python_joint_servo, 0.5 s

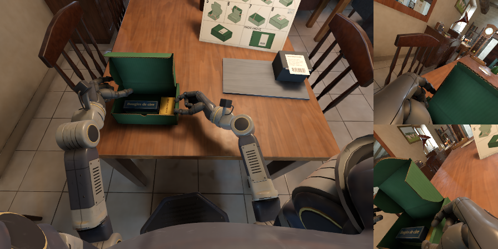R joints -23 -8 23 105 67 -46 13, 462 -38 835, 16 94 -29, 99 -16 2, 17, tips 21 22 124, 19 66 124, 6 44 72, -10 41 64, -21 40 58. L joints 42 -1 -43 120 7 -49 67, 524 146 906, 63 -65 -42, -72 -69 0, 49, tips 15 -3 125, 15 -90 126, 7 -44 74, -10 -40 66, -21 -39 60. Torso joints 494. Base. Head -9 60. Camera 94 -10 1338, 49 -8 -87, -16 -99 0
right.servo_j([-0.404, -0.133, 0.398, 1.827, 1.165, -0.806, 0.228])
right.gripper.move(0.017)
right.move_thumb(0.021, 0.022, 0.124)
right.move_index(0.019, 0.066, 0.124)
right.move_middle(0.006, 0.044, 0.072)
right.move_ring(-0.010, 0.041, 0.064)
right.move_little(-0.021, 0.040, 0.058)
left.servo_j([0.738, -0.012, -0.745, 2.092, 0.129, -0.861, 1.169])
left.gripper.move(0.049)
left.move_thumb(0.015, -0.003, 0.125)
left.move_index(0.015, -0.090, 0.126)
left.move_middle(0.007, -0.044, 0.074)
left.move_ring(-0.010, -0.040, 0.066)
left.move_little(-0.021, -0.039, 0.060)
torso.move(0.494)
base.move(0.000, 0.000, 0.000)
head.move(-0.160, 1.052)

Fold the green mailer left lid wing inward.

right.servo_j([-0.403, -0.133, 0.400, 1.810, 1.151, -0.810, 0.227])
right.gripper.move(0.027)
right.move_thumb(0.015, 0.018, 0.124)
right.move_index(0.016, 0.076, 0.126)
right.move_ring(-0.010, 0.041, 0.063)
left.servo_j([0.575, 0.195, -0.798, 1.955, -0.016, -0.872, 1.458])
left.gripper.move(0.047)
left.move_index(0.015, -0.085, 0.126)
left.move_ring(-0.010, -0.040, 0.065)
left.move_little(-0.021, -0.039, 0.059)
